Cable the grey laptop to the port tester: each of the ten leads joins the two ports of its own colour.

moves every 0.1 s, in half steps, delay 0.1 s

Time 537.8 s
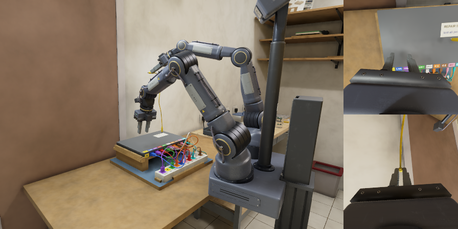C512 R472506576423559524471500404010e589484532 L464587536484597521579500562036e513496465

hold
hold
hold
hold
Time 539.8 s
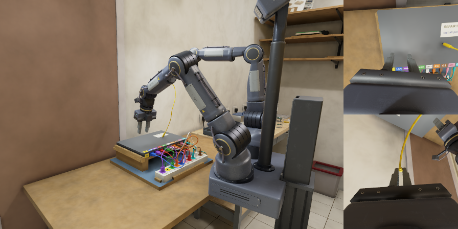C512 R496523580430570516480503402010e607480535 L464587536484597521579500562036e513496465

R602592516496484475500 L537500543500462500500
R598596515498484473500 L552498562500444500500
R592598515498484473500 L559498572500434500500
R591602514498484470500 L565498577500428500500
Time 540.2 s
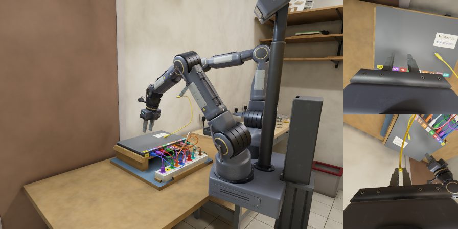C512 R520547584445583506493503400010e621481545 L472587547478597513554500584036e521496480

R585598511498484470500 L566500576500426500500
R568580509498486476500 L566500573501428501500
R554562507498488482500 L565498571501430501500
R535538503498492487500 L556498560500440500500
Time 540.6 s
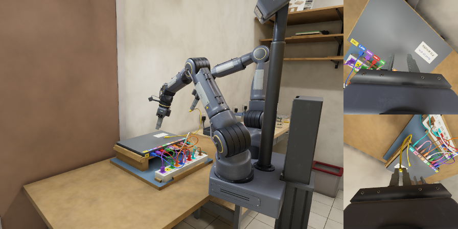C512 R535565586460592499504501400010e620481547 L485587562474597502509501600036e531501494

R517518499500496494500 L540500543500456500500
R506506497 L523500525503472500500
R503500497501500499500 L513498512503486500500
L507498504500494500500
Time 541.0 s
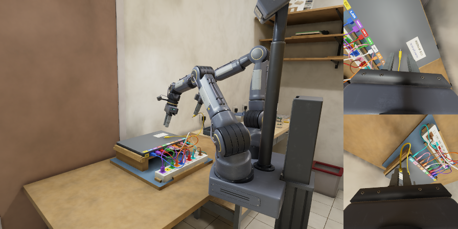C512 R540571587465594497508500400010e618481547 L494587572475597493474500597036e538508506

hold
hold
hold
hold
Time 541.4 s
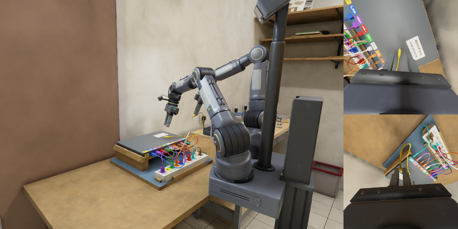C512 R540571587466594497508500400010e618481547 L495587573475596492471501596036e538509508

hold
R498498496 L498498496
R497498494 L497498494
hold
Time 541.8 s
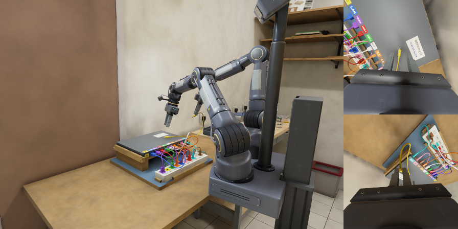C512 R540571587466594497508500400010e617481547 L495587573475597492471501596036e538509508

hold
hold
L506520497500502500492
L510544495500504500500e493506504
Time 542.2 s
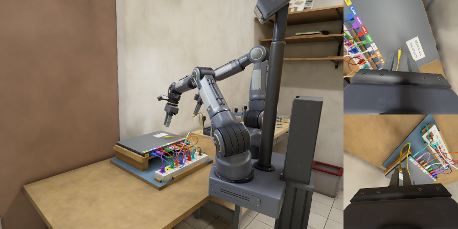C512 R540571587466594497508500400010e617481547 L494587573475597492471501596036e538509507

L511562494500504500500
L508564494
L505552494501502499500
L503534497
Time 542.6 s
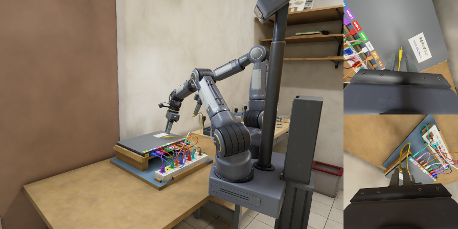C512 R540571587466594497508500400010e617481547 L496599572475596492474501596028e537512509

L501520499
L500510497
L500502497
hold
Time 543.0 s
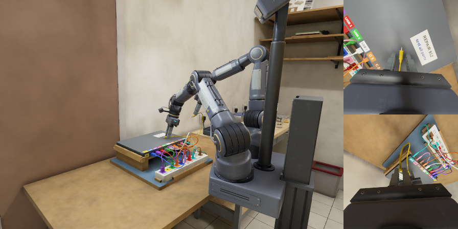C512 R540571587466594497508500400010e617481547 L497605572476597493474501597028e537513511

L501498499501500501472
hold
L501498496
hold
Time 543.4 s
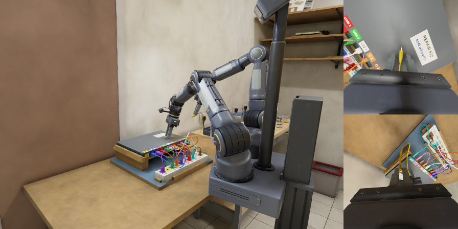C512 R540571587466594497508500400010e617481547 L497605573475597493474500597028e537513511

hold
hold
hold
hold
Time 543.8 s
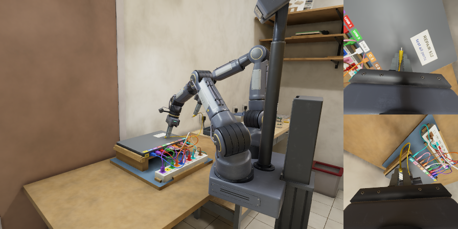C512 R540571587466594497508500400010e617481547 L497605572475597493474500597009e537513510

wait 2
R495498482509482503500
R489498465519462504500 L498496496500502500500
R483498451526448505500 L487478485500508500500
R478498447530440506500 L471464470500518500500
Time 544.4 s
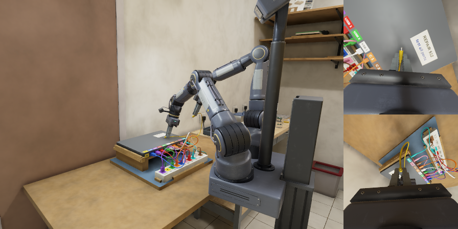C512 R538571582465594500527510404010e619481547 L496604572475597494476500597009e537513510

R478498441531434505500 L447472448500534500500
R475498439531434505500 L426488430500548500500
R475498436533434506500 L415496421500554500500
R475498433534434505500 L415498421500556500500
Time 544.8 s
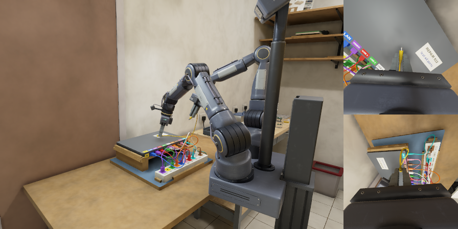C512 R532571570460592503567531433010e622481548 L483600560474597501504500600009e530505500

R474498432533438503500 L421498423500554500500
R472498427535436503500 L420498422500554500500
R471498423535436503500 L420498422500554500500
R469498422535438503500 L423498425500552500500
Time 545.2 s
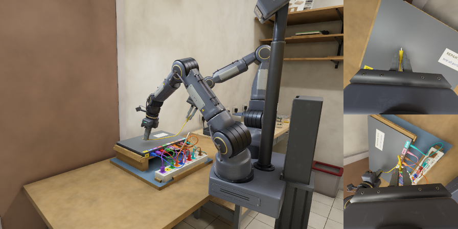C512 R526571555456589507588545483010e621481545 L465600544477597511544500590009e516501483

R468498418537438502500 L437498438499544501500
R467498415537438502500 L456496456499532501500
R467498412538440500500 L479498478500518500500
R466500411538440500500 L496498493
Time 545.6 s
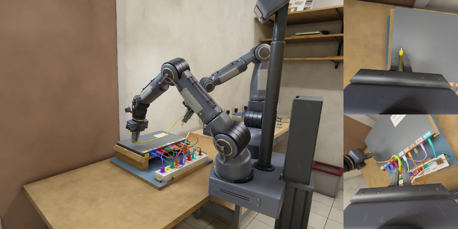C512 R517571534451586510580540544010e613479535 L452600532482597518569500573009e505503468

R463502405540440502500
R461504401541440500500
R461504398542442499500
R461510398540444499500
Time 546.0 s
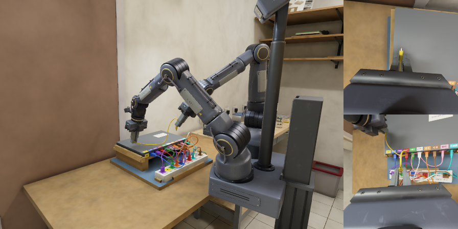C512 R508572513446583514550518585010e603481522 L452599532481597518569500572009e505503468

R465530412534450499500
R472552436525462499500
R483570462516478501500
R495576490
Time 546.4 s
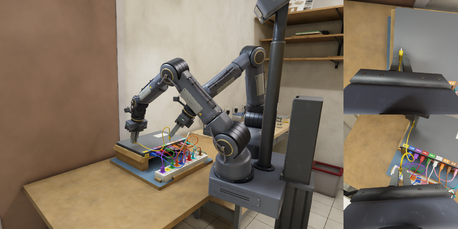C512 R501580498443581514524500597010e595484511 L452599532481597518569500573009e505503468

R499578504
R500580506
R500582506500500500500
R500576506
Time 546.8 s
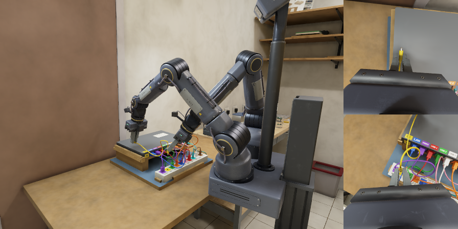C512 R500598498443581515524499597010e587492497 L452599532481597518569500573009e505503468

R499562504
R500548503
R501530501
R503514500
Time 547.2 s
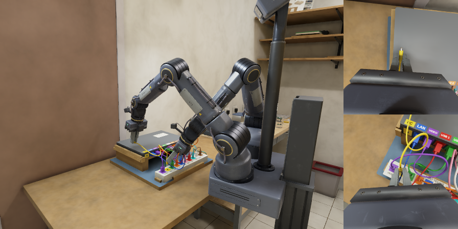C512 R499611499443581515523499597010e581501486 L452599531481597518569500573009e505503468

hold
hold
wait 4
R503500503
R504500504 L504498504
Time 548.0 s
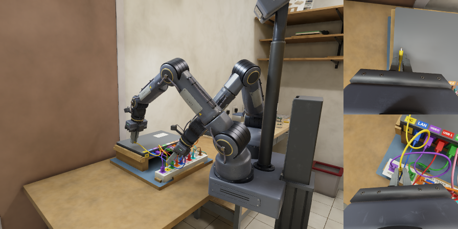C512 R499613499443581515524499597010e580503484 L452599532481597518569500573009e505503468

hold
hold
L504498501
hold
hold
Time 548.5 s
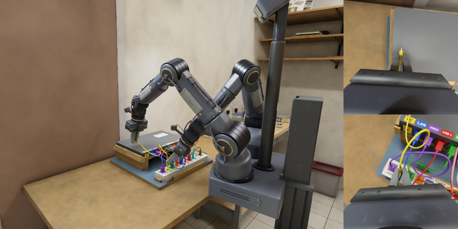C512 R500613499443581515523499597010e580503484 L452600532482597518569500573009e505503468

R503504503 L503498500
R503514503
R503520503
R501520501
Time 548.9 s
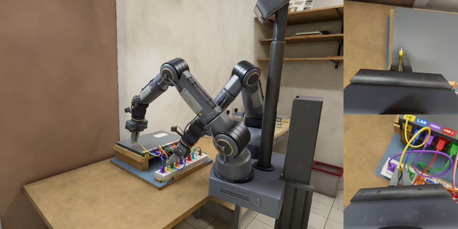C512 R500615500443581515524499597010e580504483 L452600532481597518569500573009e505503468

R503514500
hold
hold
R504508501
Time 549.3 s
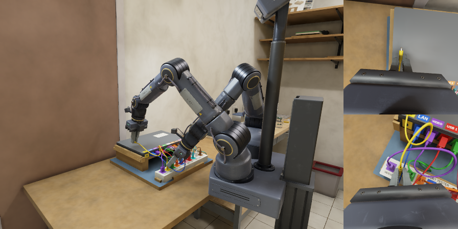C512 R500617500442580515524499597010e579507480 L452599532481597518569500573009e505503468

R504512501
R504516501
R504518501
R504520501
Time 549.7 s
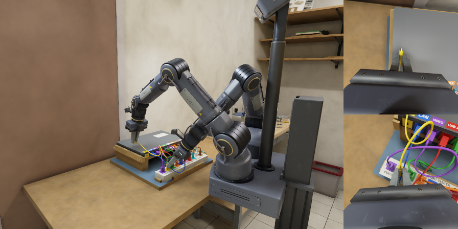C512 R500618500442580515524499597010e579508478 L452600532481597518569500573009e505503468

R506518503
hold
R506518503
hold
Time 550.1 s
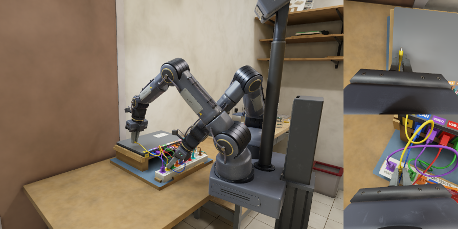C512 R500618500441579515524499597010e580510477 L452600532481597518569500573009e505503468

hold
R504510501500500497500
R504502501500500500512
R503500503
hold
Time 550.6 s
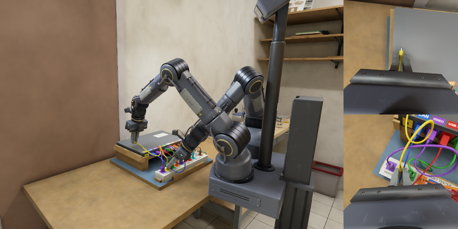C512 R500618500440579515523499597010e581510476 L452600532482597518569500573009e505503468

hold
hold
hold
hold
hold
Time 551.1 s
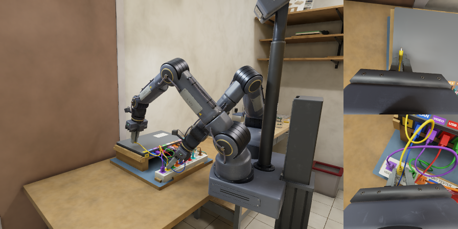C512 R500618500441579515523500597021e580510476 L452599532481597518569500573009e505503468

R504494501
R506468500
R507434501
R511406500
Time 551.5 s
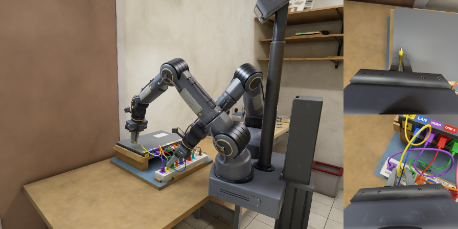C512 R500614500441579515524500597022e581507478 L452600532482597518569500573009e505503468

R511392500 L506498497
R512388508 L521498484
R512392522498502496500 L539496468
R514412552496504493500 L556496451
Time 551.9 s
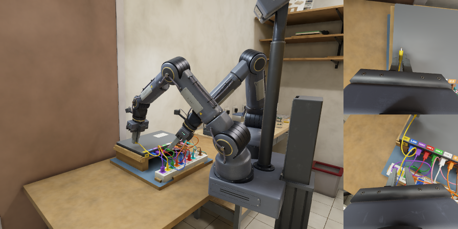C512 R502591501441580515523500597022e591491497 L455599529481597518569500573009e506502467

R514438584494506492500 L565496443500498500500
R516462603493506490500 L567496440
R518476607491508489500 L567498440499498499500
R523480610491508489500 L566500441
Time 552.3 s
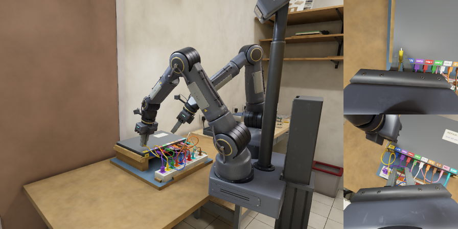C512 R505578520448584513528503596022e597482523 L468599517481596518568500573009e514494458

R529478609493506490500 L560508444
R536478605494504495500 L543528463
R542478602496504496500 L519548482
R547476605496506496500 L507550496
